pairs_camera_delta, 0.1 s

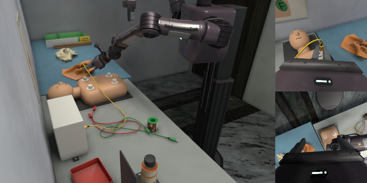R -40 -412 1213, 0 87 49, 17 48 -86, 110. L -310 -137 1235, -87 41 29, 6 -48 87, 12. Base. Camera 1448, 1 -87 -49

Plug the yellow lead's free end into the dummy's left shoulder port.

R: position x=+0 y=+0 z=+0 | L: position x=+1 y=+7 z=+5 rotation rx=+0.1 ry=+0.0 rz=-0.1 grip=-12 | base forward=+0 left=+0 turn_left=+0.0
